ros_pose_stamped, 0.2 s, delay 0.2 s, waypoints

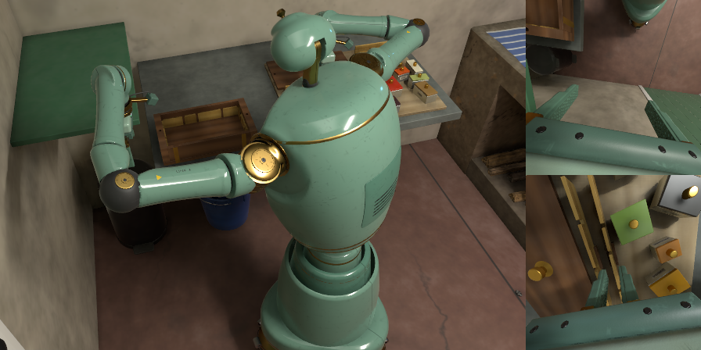R 342 -392 90, 0 0 -100, -79 61 0, 19. L 455 349 228, 0 0 -100, -76 65 0, 110. Base. Camera -445 867 1124, 45 -53 -72, -77 -63 -2
right_pose: {position: {x: 0.3417, y: -0.3924, z: 0.0903}, orientation: {x: -0.442, y: 0.897, z: 0.001, w: 0.002}}
right_gripper: {position: 0.0192}
left_pose: {position: {x: 0.4546, y: 0.3485, z: 0.2284}, orientation: {x: 0.421, y: -0.907, z: -0.002, w: 0.001}}
left_gripper: {position: 0.1100}
base: {forward: 0.0000, left: 0.0000, turn_left: 0.000}

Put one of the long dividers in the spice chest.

right_pose: {position: {x: 0.3416, y: -0.3929, z: 0.0799}, orientation: {x: -0.440, y: 0.898, z: 0.001, w: 0.001}}
left_pose: {position: {x: 0.4546, y: 0.3486, z: 0.2283}, orientation: {x: 0.417, y: -0.909, z: 0.001, w: 0.000}}
